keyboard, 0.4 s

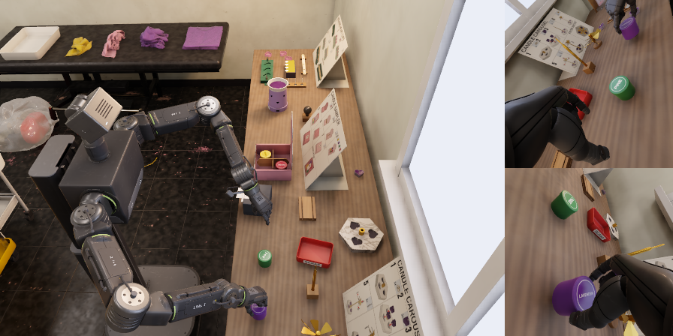R -33 1247 594, 19 96 -21, 74 0 68, 33, tips 13 8 105, 13 69 106, 5 37 53, -9 36 47, -18 35 43. L -17 1192 927, 5 100 5, -67 0 75, 37, tips 12 -5 105, 13 -73 105, 5 -37 62, -8 -34 55, -18 -33 50. Base. Camera 1316, -3 70 71, 100 4 0

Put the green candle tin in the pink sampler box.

R> x15 L> d7 f11 s80 k2 j2 x1
